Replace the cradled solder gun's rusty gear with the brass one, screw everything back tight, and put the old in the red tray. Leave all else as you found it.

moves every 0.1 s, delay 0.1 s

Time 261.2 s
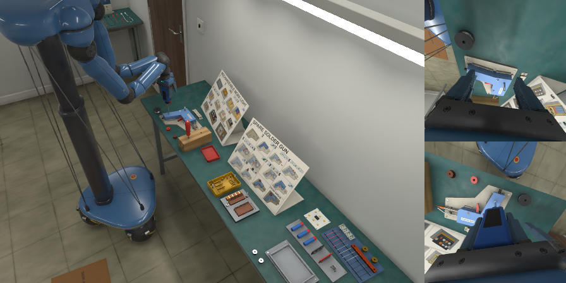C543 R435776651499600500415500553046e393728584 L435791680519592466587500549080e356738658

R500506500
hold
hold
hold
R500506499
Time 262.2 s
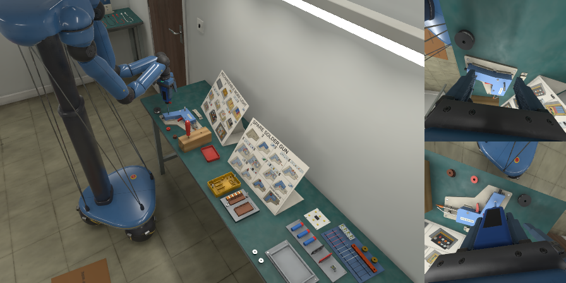C543 R435776650500600500414500551046e392729584 L435791680519592466587500549080e356738658

hold
R500507500
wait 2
R500502499
R500499499500501499500
R500498500500498500500
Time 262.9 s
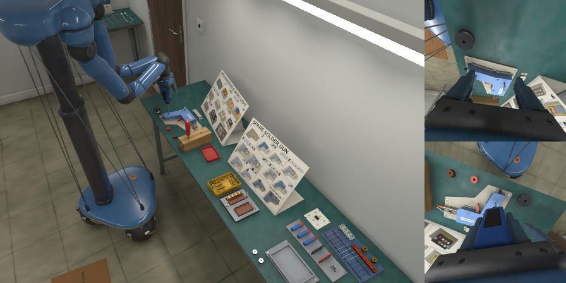C543 R435776650500600500414500551046e392729584 L435791680519592466587500549080e356738658

R500498500500495500500
R500498500500495499500
hold
hold
hold
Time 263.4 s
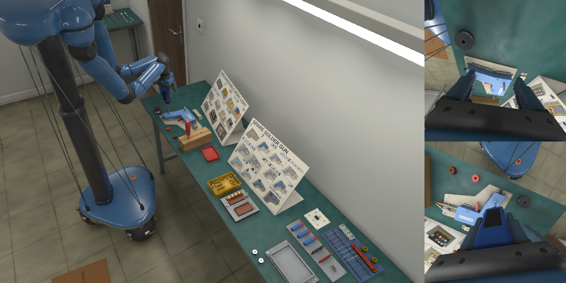C543 R435776651500600500411500546046e392729584 L435791680519592466587500549080e356738658

R500496500
R500492500
R500485499
R502477498500501500500 L499500499500498501493
R512476492501503499500 L496500498500493503500
